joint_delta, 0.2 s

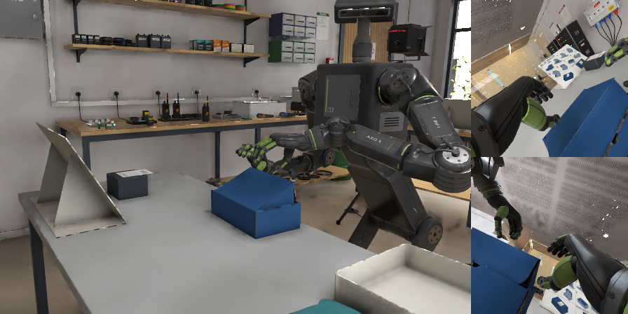R joints -24 12 -7 113 -28 36 40, 387 -102 916, 82 53 -19, 16 11 98, 60, tips 15 9 125, 21 84 126, 4 85 125, -12 85 121, -28 87 109. L joints 32 51 -55 137 4 -52 58, 433 77 959, 47 -31 -83, -74 38 -56, 40, tips 15 -20 125, 21 -74 126, 4 -74 126, -13 -75 122, -27 -77 109. Torso joints 418. Base. Camera 1013 1016 1202, -45 -87 -20, -89 46 1

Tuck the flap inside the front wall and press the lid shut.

R532499488477503489497501t500500500i500501500m500500500r500501500l500500500 L426627545472480746529506t500503500i500498500m500498500r500498500l500498500 B500500500
